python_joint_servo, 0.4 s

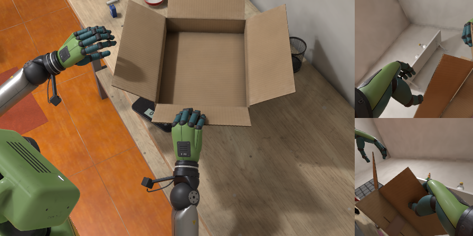R joints 29 2 -54 102 -23 -5 34, 489 231 226, 63 73 -25, -2 34 94, 0, tips 17 37 124, 23 50 125, 6 49 124, -12 47 121, -28 49 109. L joints -48 40 56 119 -4 32 50, 383 502 286, 98 -3 -19, -16 40 -90, 61, tips 15 -9 124, 21 -85 125, 4 -85 125, -13 -85 121, -27 -85 109. Camera 163 -397 1211, 25 52 -82, 89 -46 -3
right.servo_j([0.500, 0.043, -0.948, 1.773, -0.402, -0.093, 0.598])
right.gripper.move(0.000)
right.move_thumb(0.017, 0.037, 0.124)
right.move_index(0.023, 0.050, 0.125)
right.move_middle(0.006, 0.049, 0.124)
right.move_ring(-0.012, 0.047, 0.121)
right.move_little(-0.028, 0.049, 0.109)
left.servo_j([-0.833, 0.697, 0.980, 2.068, -0.071, 0.562, 0.867])
left.gripper.move(0.061)
left.move_thumb(0.015, -0.009, 0.124)
left.move_index(0.021, -0.085, 0.125)
left.move_middle(0.004, -0.085, 0.125)
left.move_ring(-0.013, -0.085, 0.121)
left.move_little(-0.027, -0.085, 0.109)

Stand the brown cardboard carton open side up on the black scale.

right.servo_j([0.547, 0.154, -1.027, 1.787, -0.323, 0.040, 0.662])
right.move_thumb(0.019, 0.070, 0.108)
right.move_index(0.019, 0.034, 0.117)
right.move_middle(0.005, 0.041, 0.120)
right.move_ring(-0.011, 0.043, 0.119)
right.move_little(-0.027, 0.048, 0.108)
left.servo_j([-0.873, 0.672, 1.063, 2.072, -0.065, 0.556, 0.892])
left.gripper.move(0.062)
left.move_thumb(0.015, -0.008, 0.124)
left.move_middle(0.004, -0.086, 0.125)
left.move_ring(-0.013, -0.086, 0.121)
left.move_little(-0.027, -0.089, 0.109)
